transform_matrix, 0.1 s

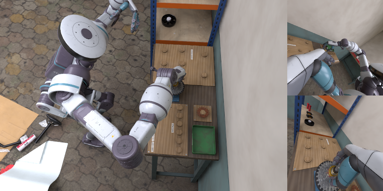R 640 33 951, 0 1 -100, 60 80 1, 38, tips 21 25 153, 34 83 154, 10 84 154. L 296 269 1151, -40 -86 -32, -92 35 20, 119, tips 21 14 152, 30 -130 154, 6 -130 154. Base. Camera 604 -827 2341, -9 47 -88, 99 14 -2
right matrix: -0.800 0.600 0.000 0.640 0.600 0.800 0.009 0.033 0.005 0.007 -1.000 0.951; gripper: 0.038; thumb: 0.021 0.025 0.153; index: 0.034 0.083 0.154; middle: 0.010 0.084 0.154
left matrix: 0.057 -0.915 -0.399 0.296 -0.366 0.353 -0.861 0.269 0.929 0.195 -0.315 1.151; gripper: 0.119; thumb: 0.021 0.014 0.152; index: 0.030 -0.130 0.154; middle: 0.006 -0.130 0.154
base: 0.000 0.000 0.000

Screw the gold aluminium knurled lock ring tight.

right matrix: -0.665 0.747 0.002 0.640 0.747 0.665 0.009 0.033 0.005 0.007 -1.000 0.950; gripper: 0.023; thumb: 0.021 0.029 0.152; index: 0.034 0.081 0.154; middle: 0.009 0.081 0.154
left thumb: 0.021 0.013 0.152
